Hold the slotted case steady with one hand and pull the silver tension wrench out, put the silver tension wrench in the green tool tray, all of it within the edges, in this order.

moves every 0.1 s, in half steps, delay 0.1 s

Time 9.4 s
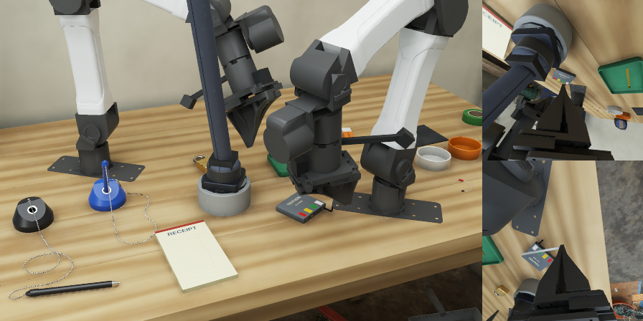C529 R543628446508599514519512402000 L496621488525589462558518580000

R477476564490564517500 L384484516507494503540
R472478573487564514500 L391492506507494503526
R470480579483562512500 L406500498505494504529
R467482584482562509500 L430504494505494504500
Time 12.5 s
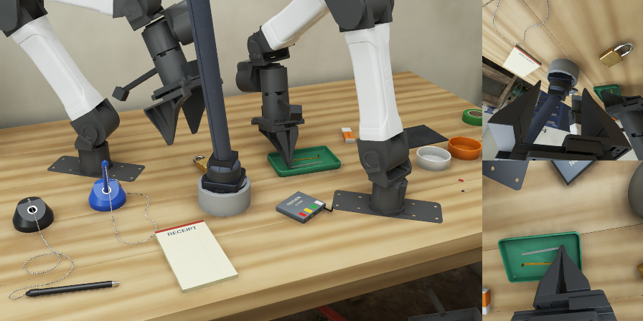C529 R524641498510595471406499465000 L467618490526591468554514583075

hold
hold
hold
R502498501
R503488499500500500500
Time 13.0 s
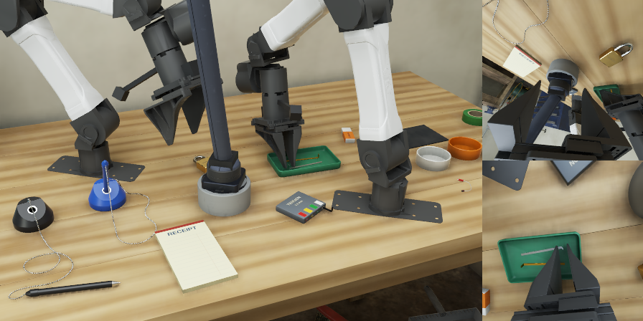C529 R524641497510595471406499465016 L467618490526591468554514583075

R501472498502500501500
R504448497510502507500
R506430496516502512540
R514418489525502518500
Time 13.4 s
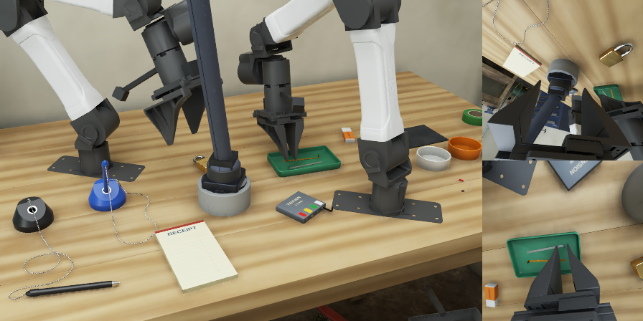C529 R525635497508596474406498465018 L467618490526591468554514583075

R525420485526504519540
R527438480523502517524
R526462481518502513500
R519482487
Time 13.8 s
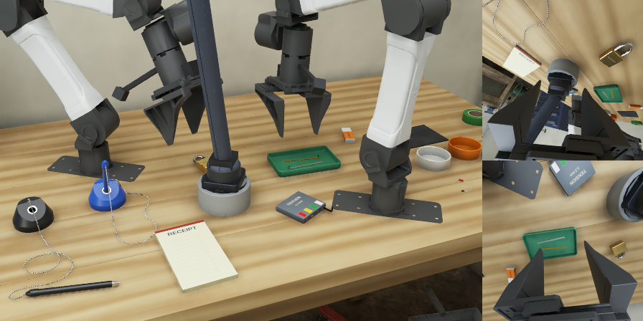C529 R528621494494599491407491466075 L467618490526591468554514583075

R510494493504502502500
hold
hold
hold
